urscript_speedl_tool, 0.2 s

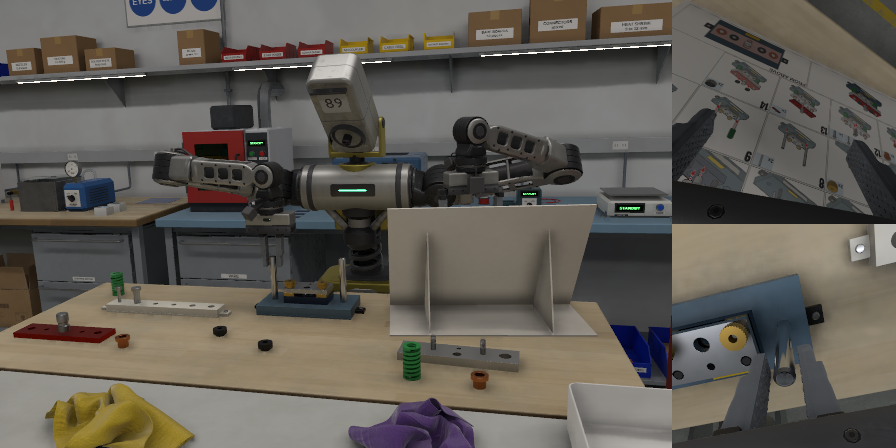R -165 348 1359, 0 100 0, -97 0 25, 24. L 291 260 1273, 0 100 0, 100 0 10, 110. Base. Camera 467, -1 19 98, 100 4 0

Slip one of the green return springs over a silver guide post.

speedl(in_tool([-0.001, 0.011, -0.144, 0.01, 0.00, -0.05]), a=5) # right
rq_move(198) # right
speedl(in_tool([0.000, 0.000, 0.000, 0.00, 0.00, 0.00]), a=5) # left
rq_move(0) # left
set_base([0.000, 0.000, 0.00])
